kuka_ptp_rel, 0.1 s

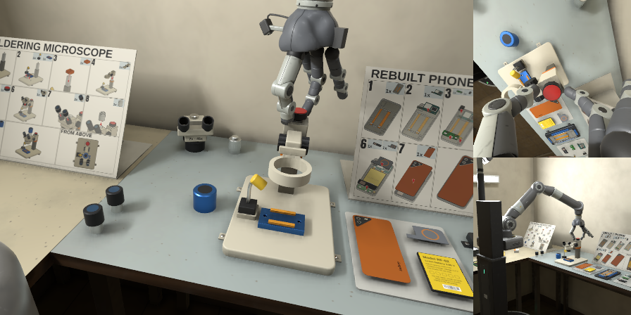R joints 10 40 -21 82 -5 72 -23, 634 -258 207, 0 0 -100, 85 -52 0, 46, tips 0 -36 176, 30 125 157, 0 34 179, -30 125 157. Torso joints 761. Base. Camera 33 -235 407, 87 13 -47, 18 -98 5

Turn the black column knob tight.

PTP_REL {A1 1.70, A2 -0.39, A3 2.78, A4 0.05, A5 -2.13, A6 -0.31, A7 -10.16}
GRIP(46.8)
